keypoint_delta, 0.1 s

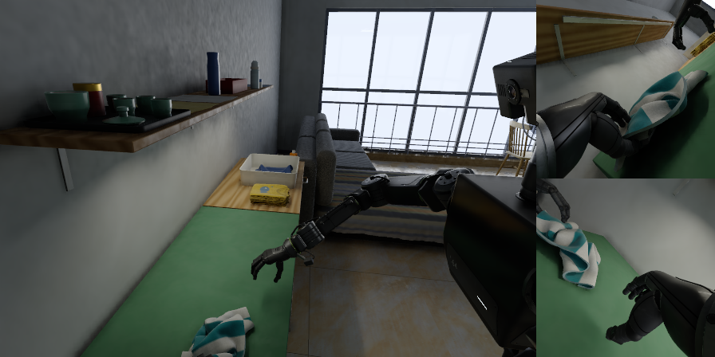R 6 637 792, -26 96 -3, -96 -26 -10, 57, tips 13 4 104, 18 74 106, 3 74 105, -10 75 102, -23 76 91. L -129 683 501, -42 69 59, 40 72 -57, 29, tips 13 -18 104, 18 -59 105, 4 -60 105, -10 -61 102, -23 -58 92. Base. Camera 1500, 1 35 94, 100 -2 0

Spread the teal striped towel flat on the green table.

R500500500504501501496499500t500500500i500500500m500500500r500500500l500500501 L502501498497494505503506496t500496500i500505500m500505500r500505500l500505500 B500500500
